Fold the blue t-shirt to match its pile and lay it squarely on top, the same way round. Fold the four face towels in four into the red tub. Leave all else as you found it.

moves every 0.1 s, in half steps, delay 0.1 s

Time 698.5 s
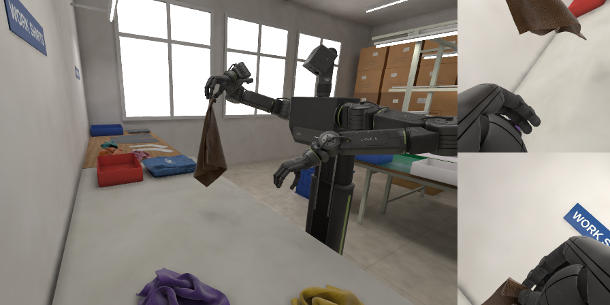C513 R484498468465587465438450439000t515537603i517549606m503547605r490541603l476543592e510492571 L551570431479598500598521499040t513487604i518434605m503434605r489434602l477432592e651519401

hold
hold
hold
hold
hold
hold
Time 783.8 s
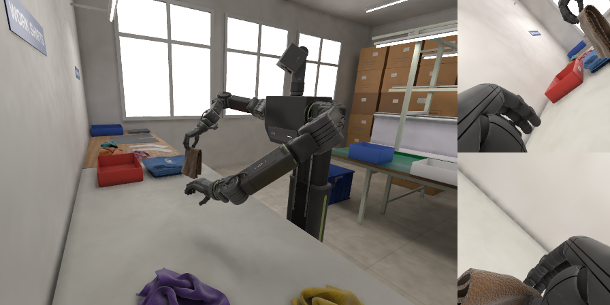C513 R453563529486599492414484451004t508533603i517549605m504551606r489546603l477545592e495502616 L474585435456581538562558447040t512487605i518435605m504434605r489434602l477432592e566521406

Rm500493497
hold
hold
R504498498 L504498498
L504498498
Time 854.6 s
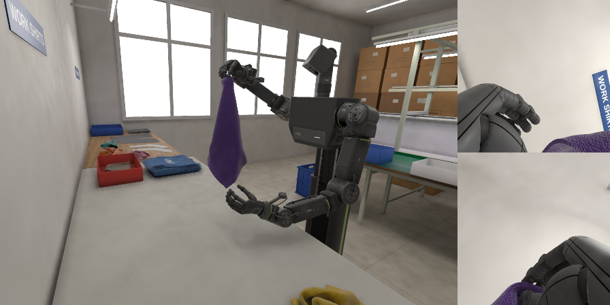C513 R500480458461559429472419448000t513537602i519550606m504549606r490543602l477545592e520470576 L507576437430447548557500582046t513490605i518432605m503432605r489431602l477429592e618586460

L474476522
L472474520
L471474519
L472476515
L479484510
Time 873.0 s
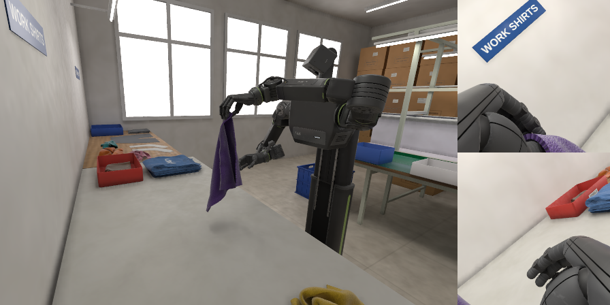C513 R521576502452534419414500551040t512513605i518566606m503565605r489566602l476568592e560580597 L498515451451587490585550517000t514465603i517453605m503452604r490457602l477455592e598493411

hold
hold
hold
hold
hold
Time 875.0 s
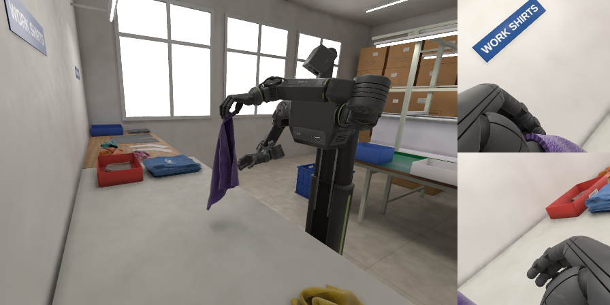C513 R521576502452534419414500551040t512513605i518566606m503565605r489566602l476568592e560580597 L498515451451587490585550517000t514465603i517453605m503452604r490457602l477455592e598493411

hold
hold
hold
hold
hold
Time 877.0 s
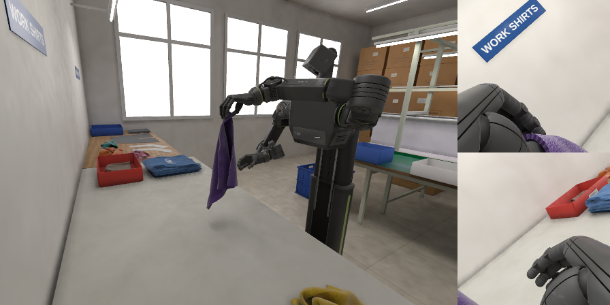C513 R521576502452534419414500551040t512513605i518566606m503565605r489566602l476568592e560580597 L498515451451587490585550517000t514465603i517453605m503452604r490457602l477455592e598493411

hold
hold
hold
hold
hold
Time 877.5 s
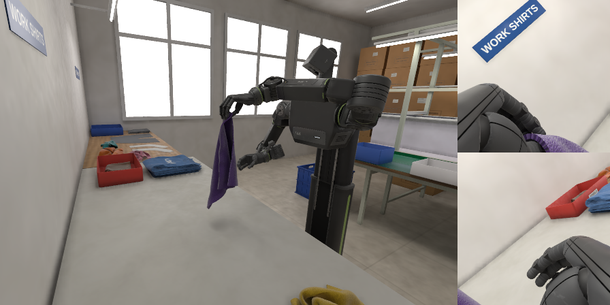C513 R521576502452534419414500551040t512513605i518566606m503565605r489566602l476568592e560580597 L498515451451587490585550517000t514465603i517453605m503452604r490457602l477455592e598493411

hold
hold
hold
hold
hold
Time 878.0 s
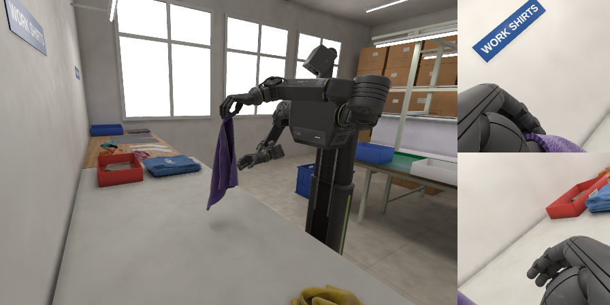C513 R521576502452534419414500551040t512513605i518566606m503565605r489566602l476568592e560580597 L498515451451587490585550517000t514465603i517453605m503452604r490457602l477455592e598493411

hold
hold
hold
hold
hold
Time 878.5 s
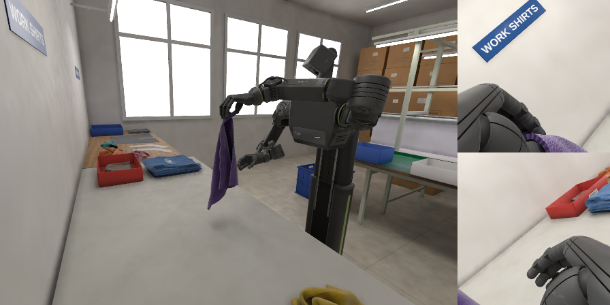C513 R521576502452534419414500551040t512513605i518566606m503565605r489566602l476568592e560580597 L498515451451587490585550517000t514465603i517453605m503452604r490457602l477455592e598493411

hold
hold
hold
hold
hold
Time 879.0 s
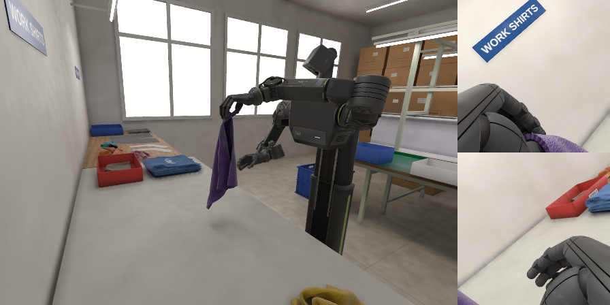C513 R521576502452534419414500551040t512513605i518566606m503565605r489566602l476568592e560580597 L498515451451587490585550517000t514465603i517453605m503452604r490457602l477455592e598493411

hold
hold
hold
hold
hold
hold
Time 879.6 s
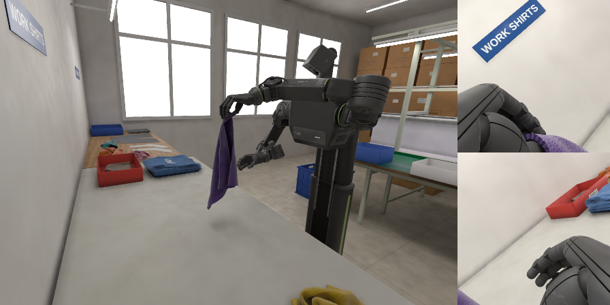C513 R521576502452534419414500551040t512513605i518566606m503565605r489566602l476568592e560580597 L498515451451587490585550517000t514465603i517453605m503452604r490457602l477455592e598493411

hold
hold
hold
hold
hold
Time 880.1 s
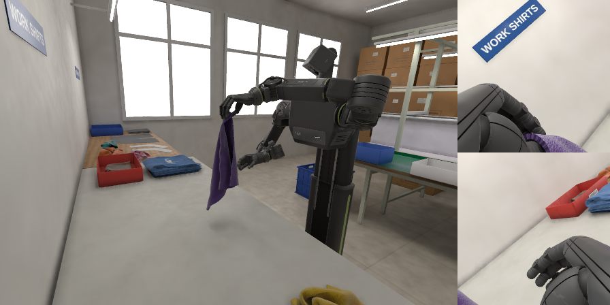C513 R521576502452534419414500551040t512513605i518566606m503565605r489566602l476568592e560580597 L498515451451587490585550517000t514465603i517453605m503452604r490457602l477455592e598493411

L503498500487494496500
L504496498476490491500
L507494498467486488500
L507494498463486487500e475460532
L507494498463484487500e475452537
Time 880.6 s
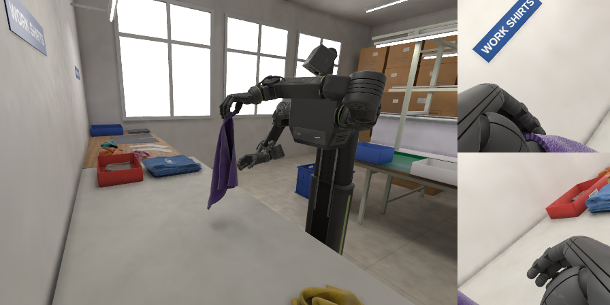C513 R521576502452534419414500551040t512513605i518566606m503565605r489566602l476568592e560580597 L499515449458586472587547515000t514465603i517453605m503452604r490457602l477455592e595489414

L506496497463484487500e477440544
L506496494463484487500e480434550
L506496494463484487500e480432556
L507496496461484485500e480436561
L507494496460484487500e479440566
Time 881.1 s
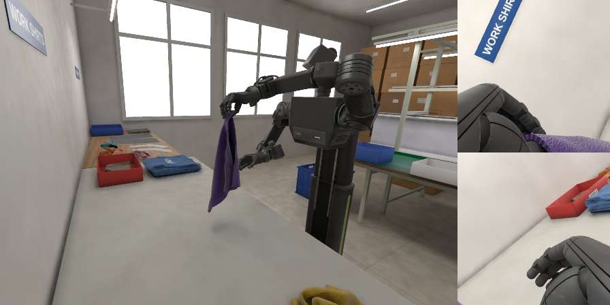C513 R521576502452534419414500551040t512513605i518566606m503565605r489566602l476568592e560580597 L499514448469580448589543513000t514465603i517453604m503452604r490457602l477455592e591476424

L507496496463484487500e479444568
L506496497463484487500e479448571
L506496494463484487500e479452577
L506496494463486487500e478458578
L506496494463484487500e478468575
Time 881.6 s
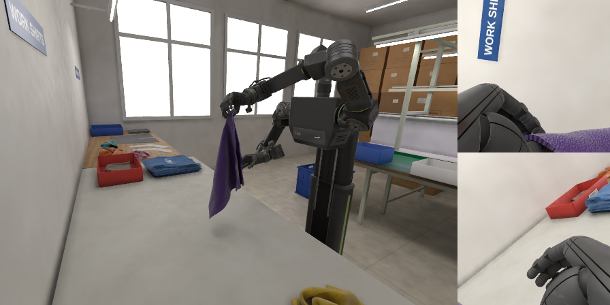C513 R521576502452534419414500551040t512513605i518566606m503565605r489566602l476568592e560580597 L501513446483565426592538512000t514465603i517453604m503452604r490457602l477455592e587466439

L506498494464486488500e478474575
L506498497473490491500e483484556
hold
L504498498
hold
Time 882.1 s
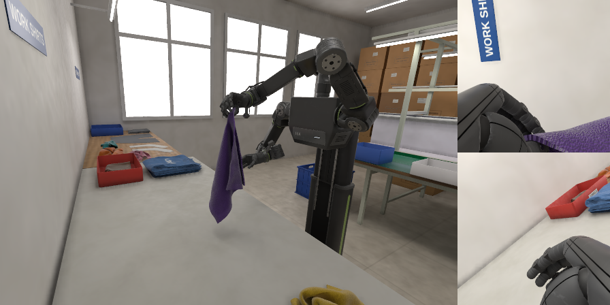C513 R521576502452534419414500551040t512513605i518566606m503565605r489566602l476568592e560580597 L501513445492552415593534512000t514465603i517453604m503452604r490457602l477455592e584462448

hold
hold
hold
hold
hold
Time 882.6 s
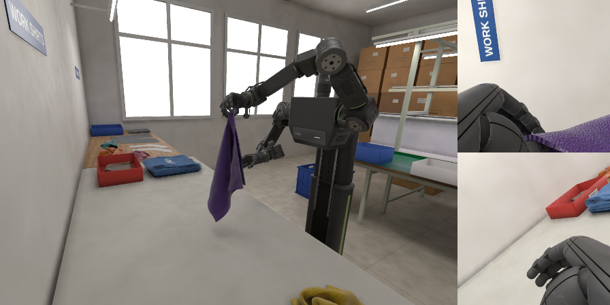C513 R521576502452534419414500551040t512513605i518566606m503565605r489566602l476568592e560580597 L501513445492552415593534512000t514465603i517453604m503452604r490457602l477455592e584462448

hold
hold
hold
hold
hold
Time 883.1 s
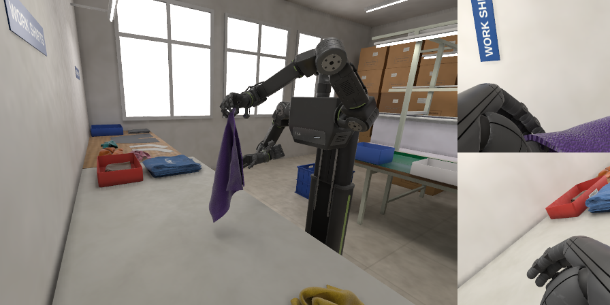C513 R521576502452534419414500551040t512513605i518566606m503565605r489566602l476568592e560580597 L501513445492552415593534512000t514465603i517453604m503452604r490457602l477455592e584462448

hold
hold
hold
hold
hold
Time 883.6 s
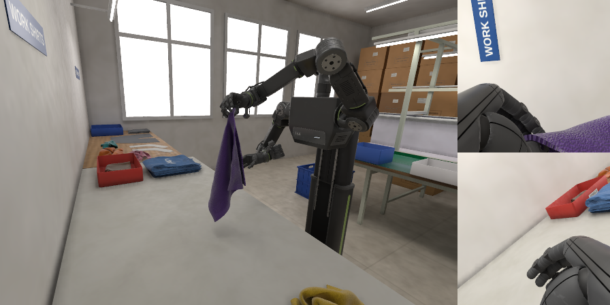C513 R521576502452534419414500551040t512513605i518566606m503565605r489566602l476568592e560580597 L501513445492552415593534512000t514465603i517453604m503452604r490457602l477455592e584462448

hold
hold
hold
hold
hold
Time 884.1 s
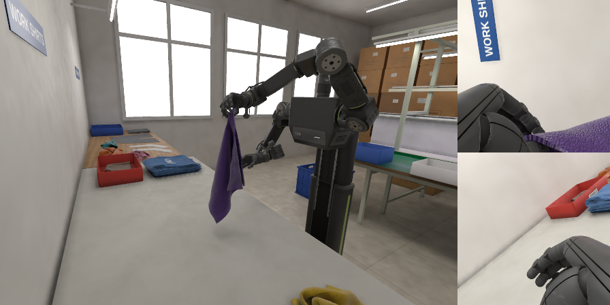C513 R521576502452534419414500551040t512513605i518566606m503565605r489566602l476568592e560580597 L501513445492552415593534512000t514465603i517453604m503452604r490457602l477455592e584462448

hold
hold
hold
hold
hold
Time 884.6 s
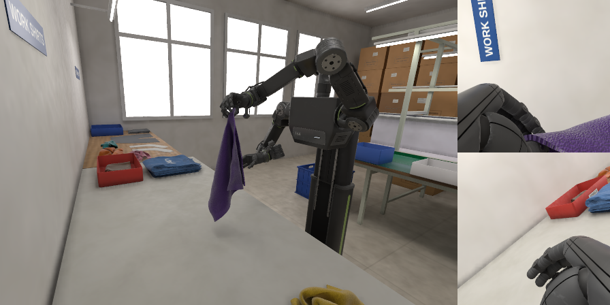C513 R521576502452534419414500551040t512513605i518566606m503565605r489566602l476568592e560580597 L501513445492552415593534512000t514465603i517453604m503452604r490457602l477455592e584462448

hold
hold
hold
hold
hold
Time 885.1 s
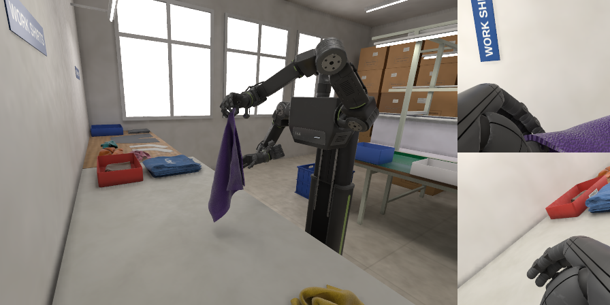C513 R521576502452534419414500551040t512513605i518566606m503565605r489566602l476568592e560580597 L501513445492552415593534512000t514465603i517453604m503452604r490457602l477455592e584462448

hold
hold
hold
hold
hold
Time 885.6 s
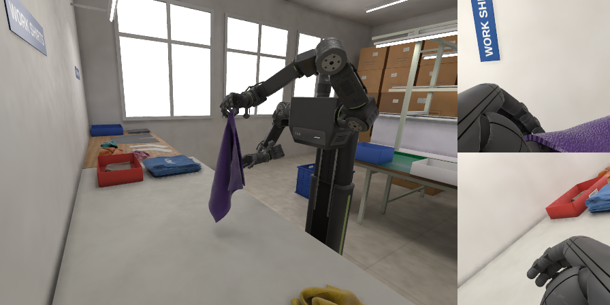C513 R521576502452534419414500551040t512513605i518566606m503565605r489566602l476568592e560580597 L501513445492552415593534512000t514465603i517453604m503452604r490457602l477455592e584462448

hold
L500498500
L477498498503500503500
L453500497504502504500
L435502496506502506500
L432506496507504504500e464534515
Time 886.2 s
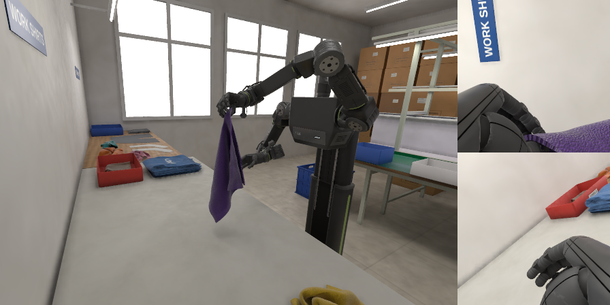C513 R521576502452534419414500551040t512513605i518566606m503565605r489566602l476568592e560580597 L494513444490554417593535512000t514465603i517453604m503452604r490457602l477455592e581465449

L438508496506504506500e466534512
L445510497507504507500e468540502
L455512498507504507500e470546491
L462514497507504507500e474544489
L470518496506504506500
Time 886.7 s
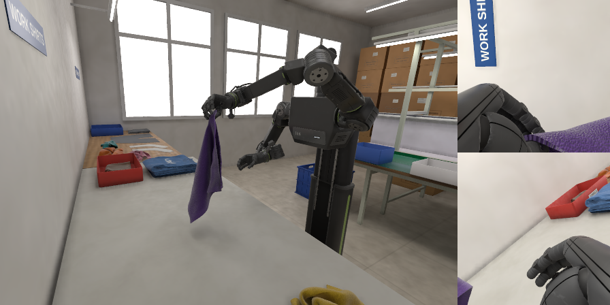C513 R521576502452534419414500551040t512513605i518566606m503565605r489566602l476568592e560580597 L482516444487558420592538512000t514465603i517453604m503452604r490457602l477455592e575473449

L476520496506504506500
L484520499506504506500
L492520500507504507500
L501524499507502507500
L510530498509502505500
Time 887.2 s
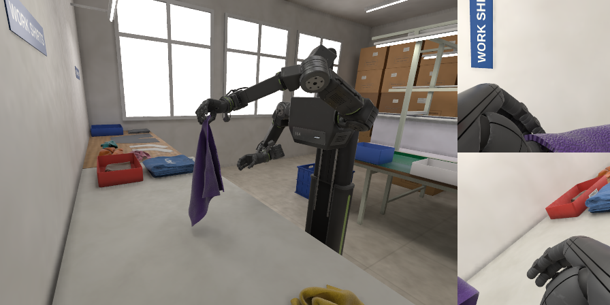C513 R521576502452534419414500551040t512513605i518566606m503565605r489566602l476568592e560580597 L479520444483561422590541512000t514465603i517453604m503452604r490457602l477455592e573477448

L518540498507500504500
L524544498507500504500
L530546501506500506500e501510484
L531546502506498506500e503508486
L533542501506498506500e501508487
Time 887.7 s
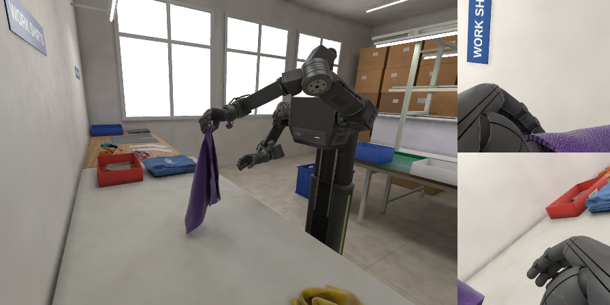C513 R521575502452534419414500551040t512513605i518566606m503565605r489566602l476568592e560580597 L484530444480564426589544514000t514465603i517453604m503452604r490457602l477455592e573479445

L533538501507498504500e501508487
L531534502
L533532504506498503500
L534530505
L535528503504498504500
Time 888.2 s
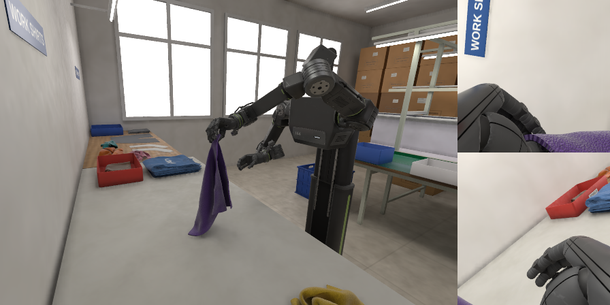C513 R521576502452534419414500551040t512513605i518566606m503565605r489566602l476568592e560580597 L489537444480566428588545516000t514465603i517453604m503452604r490457602l477455592e574480442

L537526505
L538526503503498503500e504502493
L538526503503498503500e503494503
L538526503504498504500e502486510
L540528505504498504500e500482517
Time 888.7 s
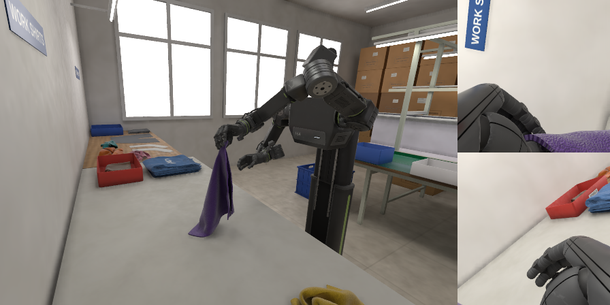C513 R521575502452534419414500551040t512513605i518566606m503565605r489566602l476568592e560580597 L497543445479567429586547519000t514465603i517453604m503452604r490457602l477455592e575480441

L541528506504500504500e499480521
L541530506504500504500e499482521
L543528505504500504500e499482521
L543528505506498503500e498484523
L545528505506498503500e498482528
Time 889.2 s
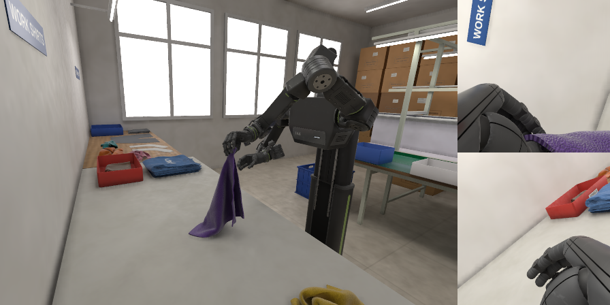C513 R521576502452534419414500551040t512513605i518566606m503565605r489566602l476568592e560580597 L505549446477569431585549520000t514465603i517453604m503452604r490457602l477455592e575476445

L545528505506498503500e495484531
L544528506504500504500e494486533
L533518504e496490524
hold
hold
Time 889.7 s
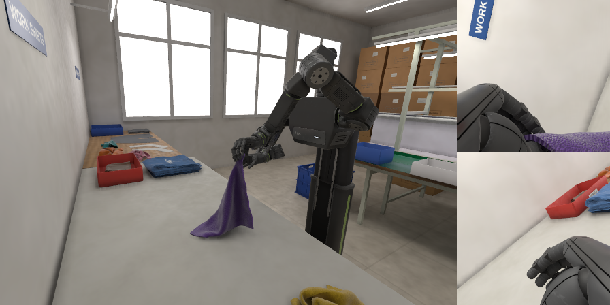C513 R521576502452534419414500551040t512513605i518566606m503565605r489566602l476568592e560580597 L511554447475570433584550521000t514465603i517453604m503452604r490457602l477455592e574473450

R501498499
hold
hold
hold
hold
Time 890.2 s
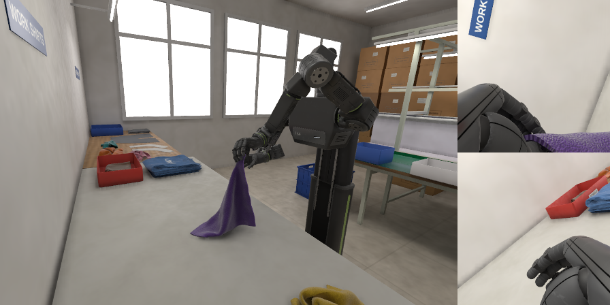C513 R521575502452534419414500551040t512513605i518566606m503565605r489566602l476568592e560580597 L511554447475570433584550522000t514465603i517453604m503452604r490457602l477455592e574473451

hold
hold
hold
hold
hold
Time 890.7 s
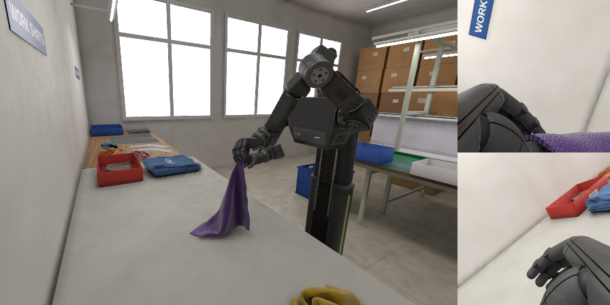C513 R521575502452534419414500551040t512513605i518566606m503565605r489566602l476568592e560580597 L511554447475570433584550522000t514465603i517453604m503452604r490457602l477455592e574473451

hold
hold
hold
hold
hold
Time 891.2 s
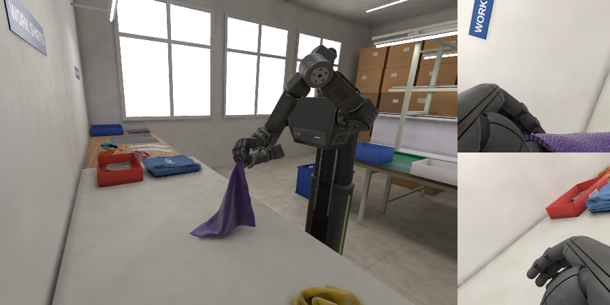C513 R521575502452534419414500551040t512513605i518566606m503565605r489566602l476568592e560580597 L511554447475570433584550522000t514465603i517453604m503452604r490457602l477455592e574473451

hold
hold
hold
hold
hold
